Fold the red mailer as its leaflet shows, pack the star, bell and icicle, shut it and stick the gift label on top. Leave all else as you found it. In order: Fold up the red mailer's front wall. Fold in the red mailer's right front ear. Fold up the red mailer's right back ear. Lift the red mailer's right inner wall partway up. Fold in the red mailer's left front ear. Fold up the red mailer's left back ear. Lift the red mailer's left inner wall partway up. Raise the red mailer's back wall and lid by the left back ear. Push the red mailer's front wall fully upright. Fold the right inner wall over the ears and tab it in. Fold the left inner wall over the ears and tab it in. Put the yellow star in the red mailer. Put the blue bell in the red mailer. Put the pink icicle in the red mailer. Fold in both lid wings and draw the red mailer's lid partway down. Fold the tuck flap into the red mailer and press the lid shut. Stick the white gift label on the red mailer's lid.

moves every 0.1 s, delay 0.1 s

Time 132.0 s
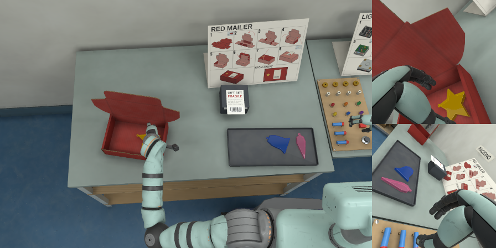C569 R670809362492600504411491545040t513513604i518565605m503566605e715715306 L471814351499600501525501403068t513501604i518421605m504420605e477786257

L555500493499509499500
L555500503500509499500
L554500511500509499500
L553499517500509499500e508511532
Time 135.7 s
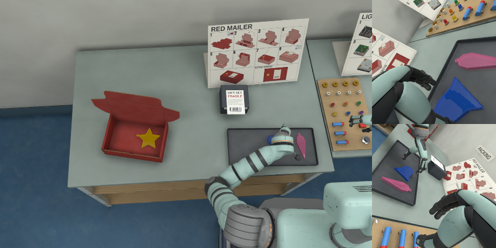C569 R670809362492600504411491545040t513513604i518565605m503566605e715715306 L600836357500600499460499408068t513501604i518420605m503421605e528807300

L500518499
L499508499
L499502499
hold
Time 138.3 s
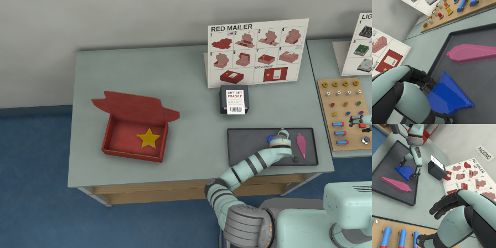C569 R670809362492600504411491545040t513513604i518565605m503566605e715715306 L601841358500600500460500408048t513492604i518430605m503431605e528808298

L499459499e504495510
L498451499e505494512
L490450500500499500500e505495510
L479455500500497500500e500496506
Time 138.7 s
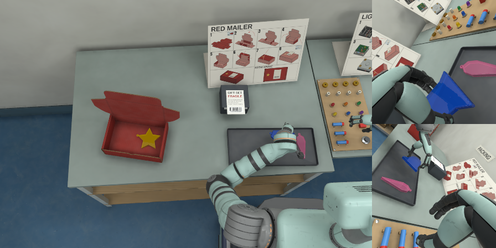C569 R670809362492600504411491545040t513513604i518565605m503566605e715715306 L600824358501600500460500408048t513492604i518430605m503431605e529806301

L464471501500494500500e486499498
L451488502500492500500e473500490
L445497502500492500500
L445499502500492501500
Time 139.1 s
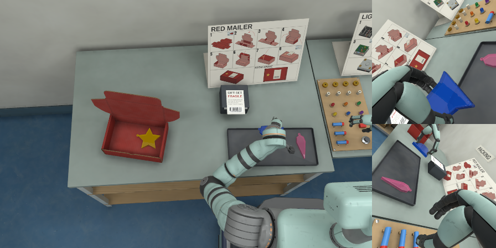C569 R670809362492600504411491545040t513513604i518565605m503566605e715715306 L580814359501600500470500405048t513492604i518430605m503431605e519806298

L446499502500492501500
L446499503500492501500
L446499503500492500500
L446499502500492500500
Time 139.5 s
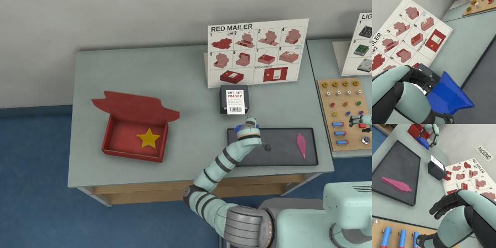C569 R670809362492600504411491545040t513513604i518565605m503566605e715715306 L556814360501600500482500402048t513492604i518430605m503431605e504803290

L446499501500491501500
L446499501500491501500
L446499499500492500500
L447499495500492500500
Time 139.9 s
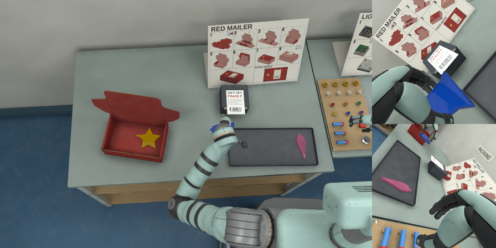C569 R670809362492600504411491545040t513513604i518565605m503566605e715715306 L535814361501600500493500400048t513492604i518430605m503431605e495800283

L448499491500492501500
L448499487500492501500e484491471
L449499483500492501500e487492469
L450499481500491501500e488491469
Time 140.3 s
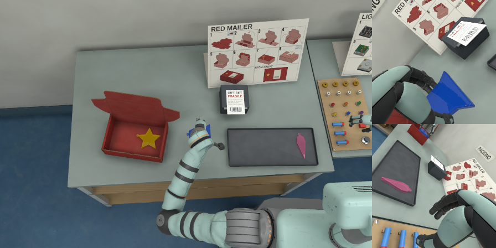C569 R670809362492600504411491545040t513513604i518565605m503566605e715715306 L512815356501600500505500400048t513492604i518430605m503431605e486795270

L450499481500491500500e490491470
L450499482500492500500e492491473
L449499487500492501500e494491481
L448499493500491501500e495492489
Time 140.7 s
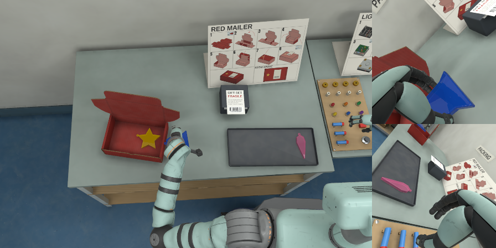C569 R670809362492600504411491545040t513513604i518565605m503566605e715715306 L489815349501600500518500402048t513492604i518430605m503431605e481791256

L448499500500491501500e495493499
L448499505500492501500e494494508
L448499510500492501500e494494516
L449499514500492500500e495494522
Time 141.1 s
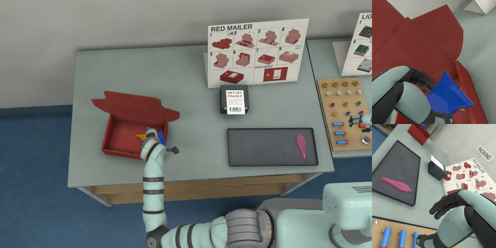C569 R670809362492600504411491545040t513513604i518565605m503566605e715715306 L465815349501600500530500405048t513492604i518430605m503431605e479787254

L450498516500492501500
L451498516500492501500
L454498514500492501500
L461499512500493501500
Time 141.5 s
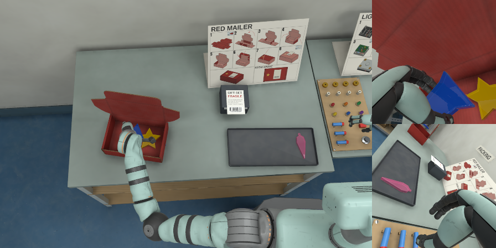C569 R670809362492600504411491545040t513513604i518565605m503566605e715715306 L443815356502600500541499409048t513492604i518430605m503431605e476784265

L478498507
hold
L501498500501499501500
hold
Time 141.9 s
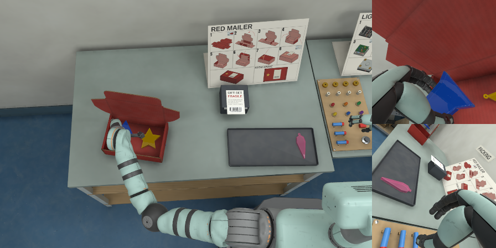C569 R670809362492600504411491545040t513513604i518565605m503566605e715715306 L434815359501600500546500411048t513492604i518430605m503431605e475781272

hold
L501498500
hold
L501497500
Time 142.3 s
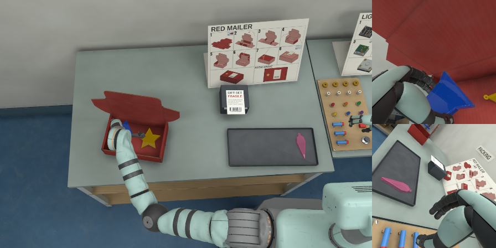C569 R670809362492600504411491545040t513513604i518565605m503566605e715715306 L435815359501600501546500411048t513492604i518430605m503431605e475781272

L502497500
hold
hold
hold
L501517499
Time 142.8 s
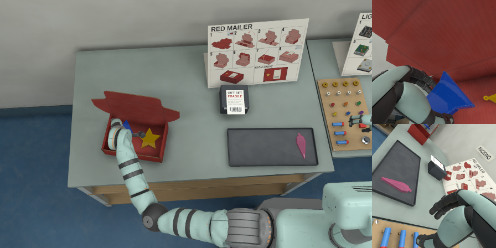C569 R670809362492600504411491545040t513513604i518565605m503566605e715715306 L435815359501600500546500411048t513492604i518430605m503431605e475781272

L500536499
L500542499
L501541500
L501536500
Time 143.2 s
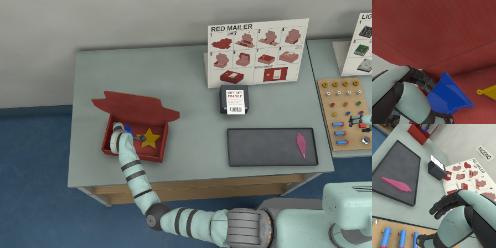C569 R670809362492600504411491545040t513513604i518565605m503566605e715715306 L435828359501600500546500411048t513492604i518430605m503431605e478786273

L502529499
L501520499
L501511499
L501504499
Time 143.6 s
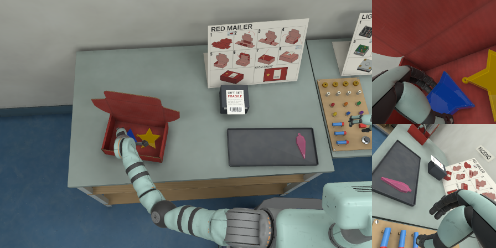C569 R670809362492600504411491545040t513513604i518565605m503566605e715715306 L435843359501600501546500411048t513492604i518430605m503431605e482790276

hold
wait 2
L500499499t500493500i500505500m500503500
L500498499t500499500i500500501m500500501
L501496499t500501500i500499500m500499500
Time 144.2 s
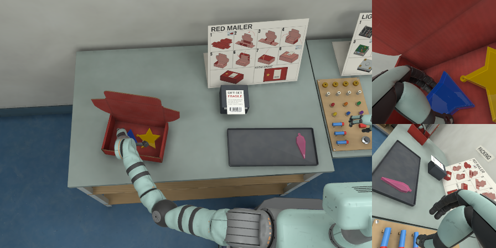C569 R670809362492600504411491545040t513513604i518565605m503566605e715715306 L435843359500600501546500411049t513492604i518430605m503431605e482790276

L501491499t500501500i500498500m500498500
L500478499t500502500i500498499m500498499
L500463498t500503500i500497500m500497500
L501452498t500505500i500496500m500495500
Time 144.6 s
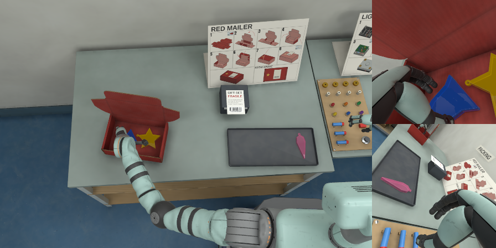C569 R670809362492600504411491545040t513513604i518565605m503566605e715715306 L435837359500600501546500411053t513494604i518427605m503428605e481789275

L504448497500501500500t500504500e489487494
L518456493500506500500t500502500e492492487
L534468489499511500500e495497479
L545482485499514500500
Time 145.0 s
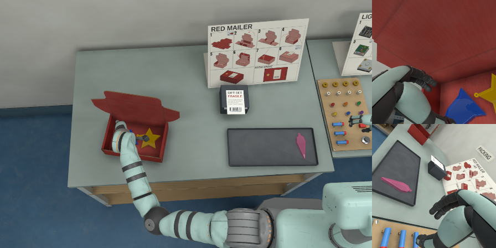C569 R670809362492600504411491545040t513513604i518565605m503566605e715715306 L440818357500600500541501409061t513498604i518424605m503424605e477784270

L550494484500517499500
L552498483500518499500
L553499484500517499500
L554500487500517499500e505506485
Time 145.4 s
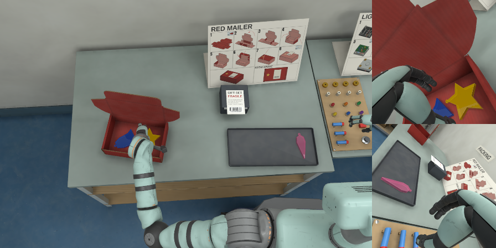C569 R670809362492600504411491545040t513513604i518565605m503566605e715715306 L465815350499600500514501401061t513498604i518424605m503424605e477786256

L555500490500518498500e505506492
L556499497500519498500e504505500
L555499503500519499500e503504510
L554499510500518499500e502504520
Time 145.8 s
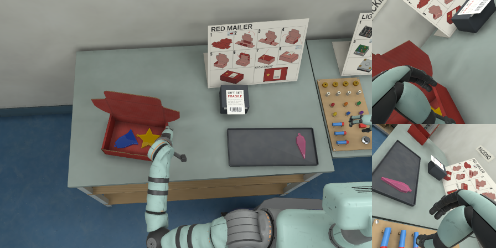C569 R670809362492600504411491545040t513513604i518565605m503566605e715715306 L486815348500600501490500400061t513498604i518424605m503424605e479787254

L553499516500517499500e503505528
L552499519500517499500e505506534
L552499519500518499500e508506536
L553499517500518499500e511507536
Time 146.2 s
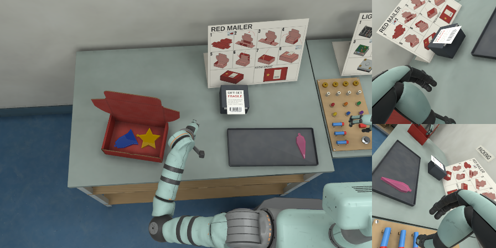C569 R670809362492600504411491545040t513513604i518565605m503566605e715715306 L509815355500600500465500406061t513498604i518424605m503424605e480789264

L554498514500518499500e514507535
L554499510501518499500e516508534
L555500507501517499500e518508532
L555500505500517499500e520508531
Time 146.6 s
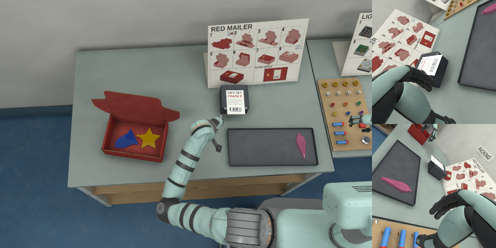C569 R670809362492600504411491545040t513513604i518565605m503566605e715715306 L532815361500600500441500419061t513498604i518424605m503424605e485792279

L555500502500517499500e523507530
L556500501500517499500e525507529
L555500500501518500500e528506530
L555500500501517500500e530505529
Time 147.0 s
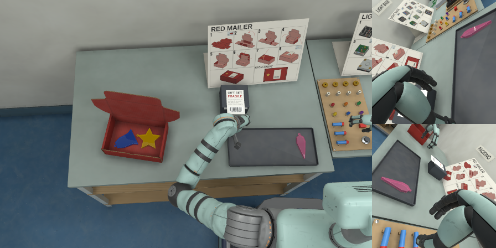C569 R670809362492600504411491545040t513513604i518565605m503566605e715715306 L559816363500600500420500440061t513498604i518424605m503424605e498796296

L555500500500517499500e532503528
L554500500500517499500e534501527
L554500499500517499500e537500526
L554499499500517499500e539499525
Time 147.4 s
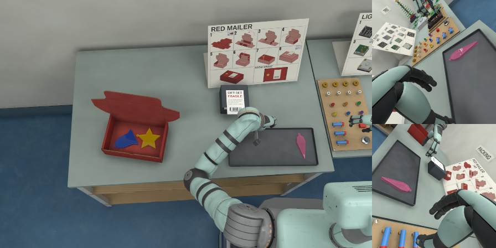C569 R670809362492600504411491545040t513513604i518565605m503566605e715715306 L584817363500600500407500462061t513498604i518424605m503424605e513796308

L554500500500517499500e541496523
L554500500501516499500e543494522
L553499499501516500500e544491519
L550500499500516500500e544489517
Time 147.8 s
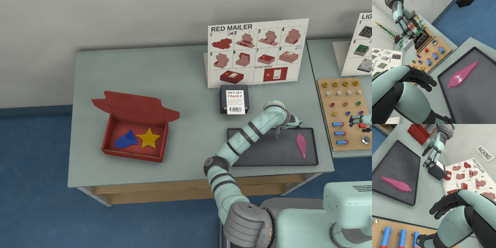C569 R670810362492600504411491545040t513513604i518565605m503566605e715715305 L605818363500600500401500484061t513498604i518424605m503424605e527795316

L545499499500514499500e538485516
L526499499501508499500e521489510
L507498500
hold
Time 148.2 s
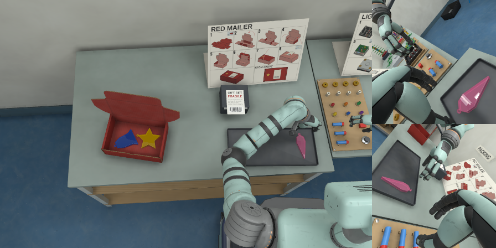C569 R671810362492600504411491545040t513513604i518565605m503566605e715715305 L621818363499600500400499501061t513498604i518424605m503424605e542789322

L498498499500500499500
hold
L500502498t500496500i500503500m500503500
L503515494i500502500m500501500e498502499
